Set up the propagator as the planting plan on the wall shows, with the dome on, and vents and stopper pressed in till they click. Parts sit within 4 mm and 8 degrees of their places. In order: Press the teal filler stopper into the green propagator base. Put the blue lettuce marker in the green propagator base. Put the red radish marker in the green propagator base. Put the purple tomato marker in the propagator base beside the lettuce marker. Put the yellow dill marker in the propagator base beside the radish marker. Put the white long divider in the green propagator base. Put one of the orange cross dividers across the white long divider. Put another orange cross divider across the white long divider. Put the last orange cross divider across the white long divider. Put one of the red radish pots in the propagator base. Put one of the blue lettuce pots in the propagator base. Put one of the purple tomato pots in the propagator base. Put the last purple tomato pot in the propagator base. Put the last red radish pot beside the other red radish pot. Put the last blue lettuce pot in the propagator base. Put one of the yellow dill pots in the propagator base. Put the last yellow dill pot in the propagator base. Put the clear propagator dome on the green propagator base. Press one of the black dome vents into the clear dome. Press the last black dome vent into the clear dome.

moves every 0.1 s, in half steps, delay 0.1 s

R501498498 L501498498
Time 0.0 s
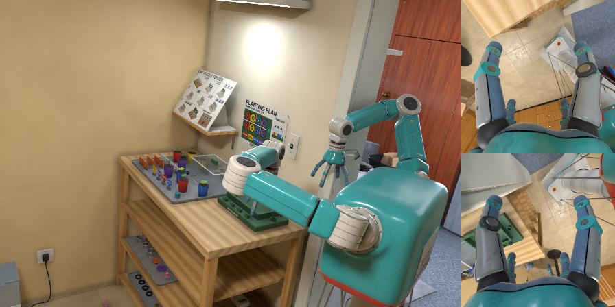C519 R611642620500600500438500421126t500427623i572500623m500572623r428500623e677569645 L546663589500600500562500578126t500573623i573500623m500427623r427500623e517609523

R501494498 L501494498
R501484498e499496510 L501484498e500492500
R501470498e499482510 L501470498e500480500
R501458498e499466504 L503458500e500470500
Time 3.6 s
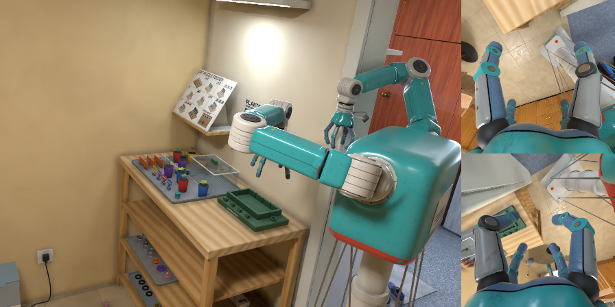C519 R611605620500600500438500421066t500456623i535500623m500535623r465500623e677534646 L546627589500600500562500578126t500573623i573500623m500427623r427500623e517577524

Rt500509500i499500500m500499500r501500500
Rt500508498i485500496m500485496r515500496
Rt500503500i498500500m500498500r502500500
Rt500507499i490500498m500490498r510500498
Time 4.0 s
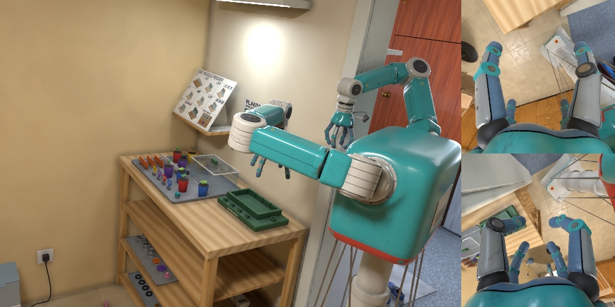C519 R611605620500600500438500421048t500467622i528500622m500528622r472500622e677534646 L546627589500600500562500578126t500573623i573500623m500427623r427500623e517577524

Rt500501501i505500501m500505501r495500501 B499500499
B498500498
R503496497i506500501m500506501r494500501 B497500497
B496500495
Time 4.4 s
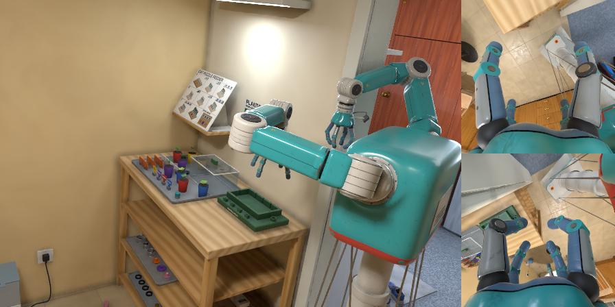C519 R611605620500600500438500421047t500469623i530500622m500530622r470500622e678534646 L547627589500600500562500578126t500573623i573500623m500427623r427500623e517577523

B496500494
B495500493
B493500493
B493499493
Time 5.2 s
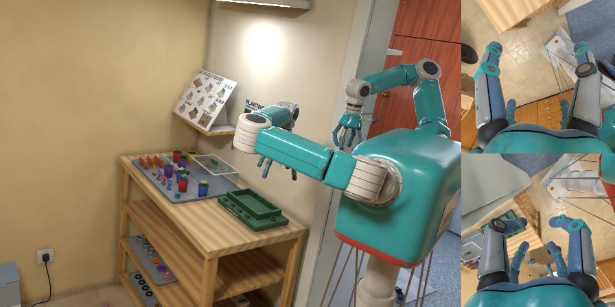C519 R618605617500600500436500423050t500468623i531500623m500531623r469500623e685534641 L553627588500600500565500576126t500573623i573500623m500427623r427500623e521577523

B490498489
B490498487
B489498486
B489497486
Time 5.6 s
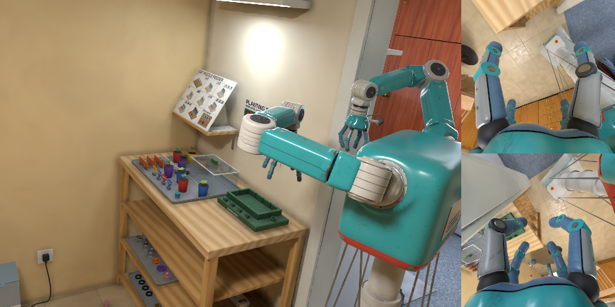C519 R623604614500600500434500425050t500468623i531500623m500531623r469500623e690534637 L557627586500600500566500575126t500573623i573500623m500427623r427500623e524577523

B489497484
B489497483
B490497482
B490496482
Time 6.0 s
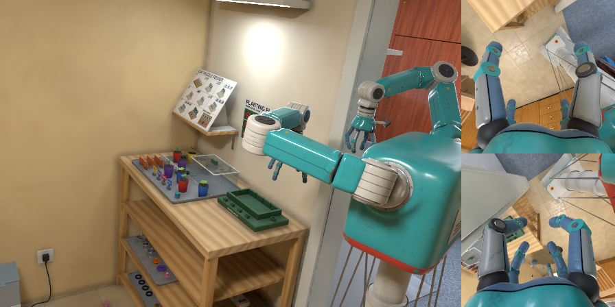C519 R628604611500600500432500426050t500468623i531500623m500531623r469500623e696534632 L562627585500600500568500573126t500573623i573500623m500427623r427500623e527577522

B489496484
B489495483
B490495482
B491495483
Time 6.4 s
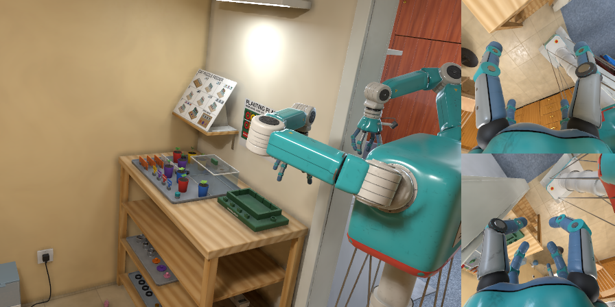C519 R633604608500600500431500428050t500468623i531500623m500531623r469500623e701534628 L566627584500600500570500572126t500573623i573500623m500427623r427500623e530577522

B491495484
B491494485
B492494486
B493494487
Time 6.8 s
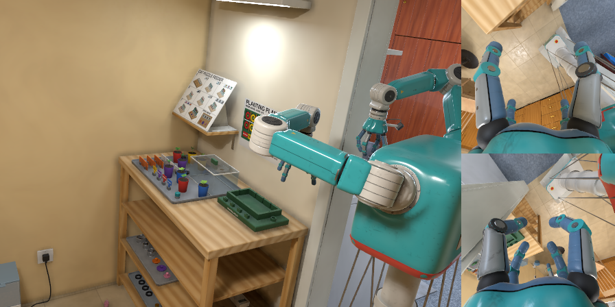C519 R637605607500600500429500429050t500468623i531500623m500531623r469500623e706534624 L569627583500600500571500570126t500573623i573500623m500427623r427500623e532577522

B494493489
B495493490
B496493492
hold
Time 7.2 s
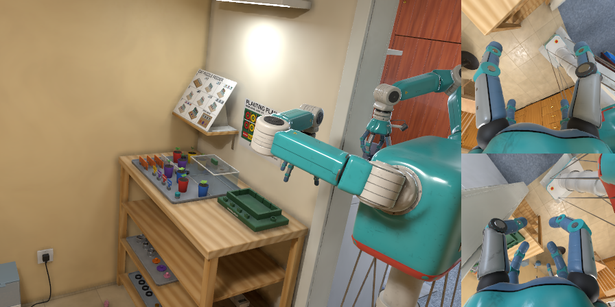C519 R640605605500600500428500431050t500468623i531500623m500531623r469500623e709534621 L572627583500600500573500569126t500573623i573500623m500427623r427500623e533577523

B497492497
hold
hold
hold
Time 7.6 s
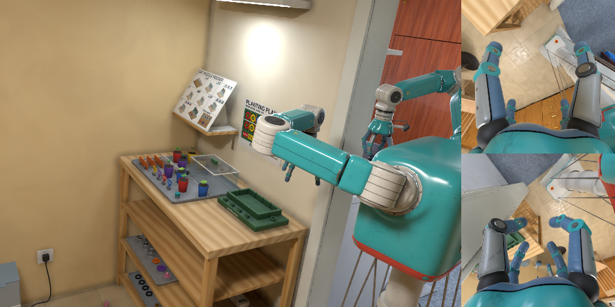C519 R641604605500600500427500432050t500468623i531500623m500531623r469500623e711534620 L573627583500600500573500568126t500573623i573500623m500427623r427500623e533577523

B500500500
hold
hold
hold
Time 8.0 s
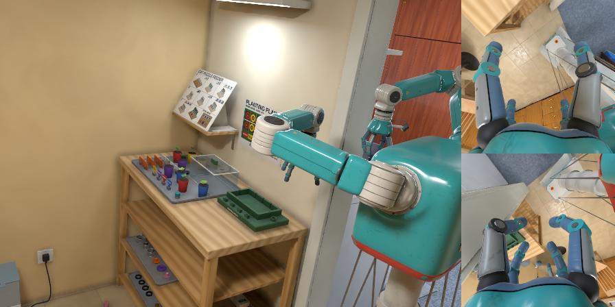C519 R641605605500600500427500432050t500468623i531500623m500531623r469500623e710534620 L572627584500600499573500568126t500573623i573500623m500427623r427500623e533577524

hold
hold
hold
hold
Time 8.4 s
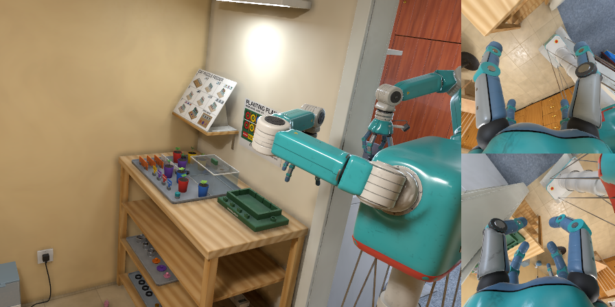C519 R641604605500600500427500432050t500468623i531500623m500531623r469500623e711534620 L573627584500600500573500568126t500573623i573500623m500427623r427500623e533577524

hold
hold
hold
hold
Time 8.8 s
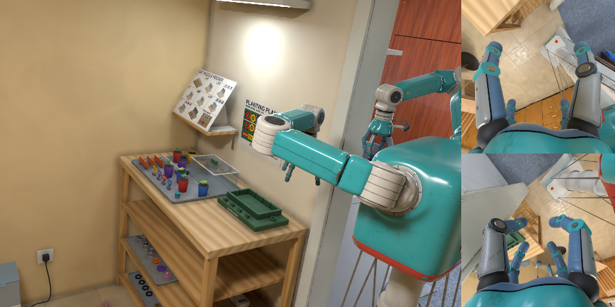C519 R641604605500600500427500432050t500468623i531500623m500531623r469500623e711534620 L573627584500600500573500568126t500573623i573500623m500427623r427500623e533577524

hold
hold
hold
hold
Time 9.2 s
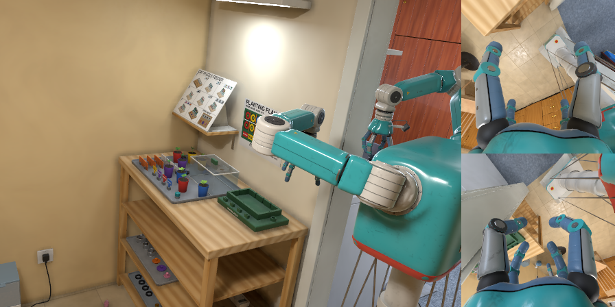C519 R641604605500600500427500432050t500468623i531500623m500531623r469500623e711534620 L573627584500600500573500568126t500573623i573500623m500427623r427500623e533577524

hold
hold
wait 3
R506498499494502501500
R511500498486504503500
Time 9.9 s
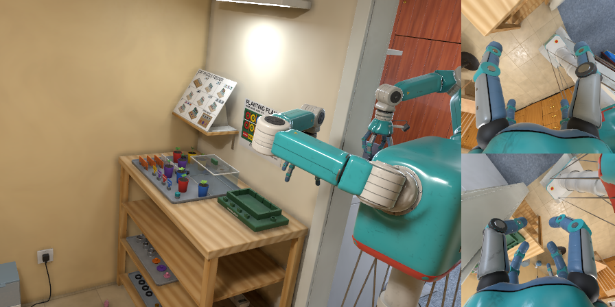C519 R641604605500600500427500432050t500468623i531500623m500531623r469500623e711534620 L573627584500600500573500568126t500573623i573500623m500427623r427500623e533577524

R518502495475506506500e534516510
R523502493466508509500e547524511
R524500492459512516500e561534515
R524496489451516521500e573544516
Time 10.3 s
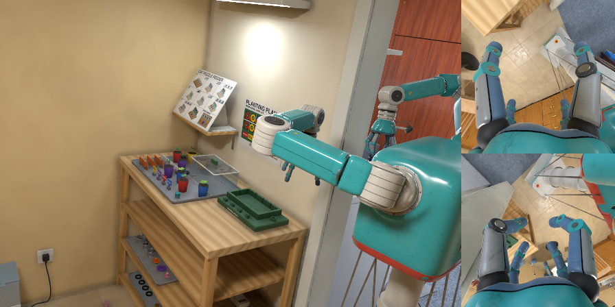C519 R645605603494598479424482438050t500468623i531500623m500531623r469500623e718538622 L573627584500600500573500568126t500573623i573500623m500427623r427500623e533577524

R521490490446518525500e577554513
R519486493445520531500e583564508
R515480498444524536500e585568500
R513474506444528540500e585572493
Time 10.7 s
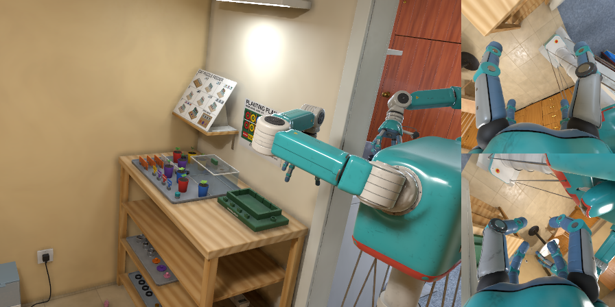C519 R648603601473582449424450459050t500468623i531500623m500531623r469500623e735550625 L573627584500600500573500568126t500573623i573500623m500427623r427500623e533577524

R512470515445530541500
R512470522450532542500
R512472529455532538500
R513476532460530534500
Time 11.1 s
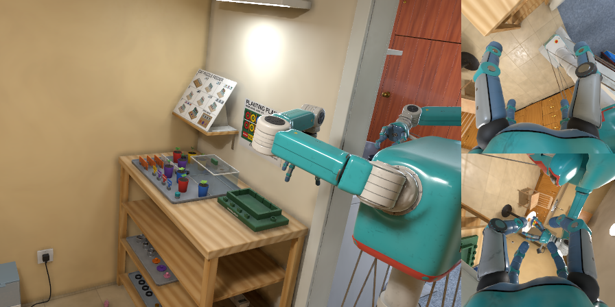C519 R650597604440543433440420502050t500468623i531500623m500531623r469500623e752566622 L573627584500600500573500568126t500573623i573500623m500427623r427500623e533577524

R513482532466528531500
R513486527473526523500
R511490524479520518500
R509492515488512511500
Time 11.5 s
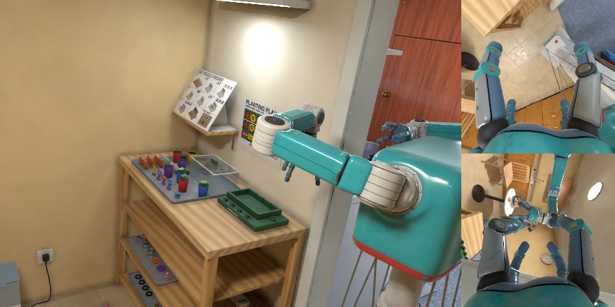C519 R652592613419508442465414537050t500468623i531500623m500531623r469500623e762579616 L573627584500600500573500568126t500573623i573500623m500427623r427500623e533577524

R503496507494506506500
hold
R501498498
hold
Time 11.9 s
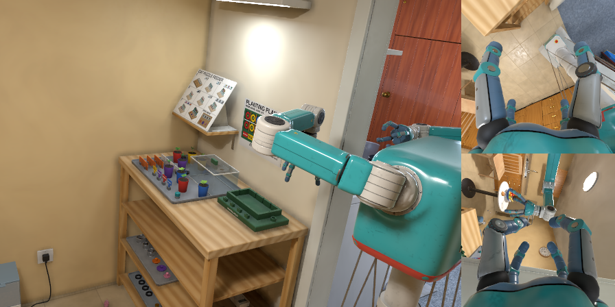C519 R653591614416502445470414542050t500468623i531500623m500531623r469500623e764582615 L573627584500600500573500568126t500573623i573500623m500427623r427500623e533577524

hold
R511494509493508507500
R518490521485516516500
R520492525480520520500
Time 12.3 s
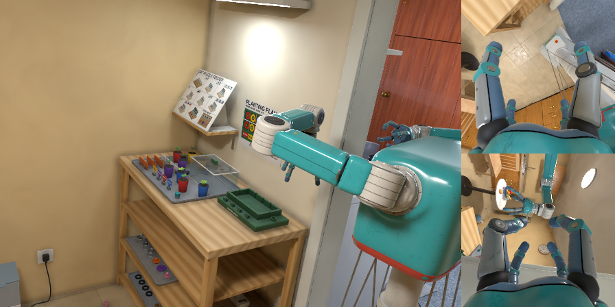C519 R654590616414497449475415547050t500468623i531500623m500531623r469500623e765584614 L572627584500600500573500568126t500573623i573500623m500427623r427500623e533577523

R517494522479518522500
R514498519479516522500
R513498517479514522500
R511500516477512521500
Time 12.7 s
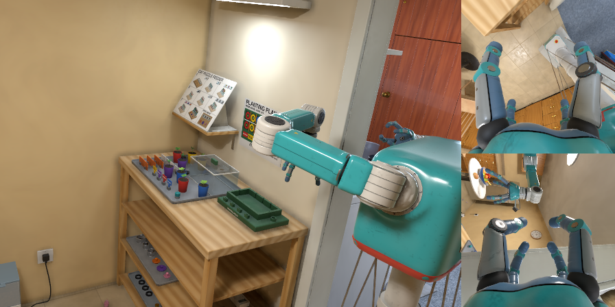C519 R657590621411478461494420560050t500468623i531500623m500531623r469500623e769595608 L573627584500600500573500568126t500573623i573500623m500427623r427500623e533577523

R508500514476512523500
R504500512476510523500e494560487
R502502508476508523500
R500502507476506523500
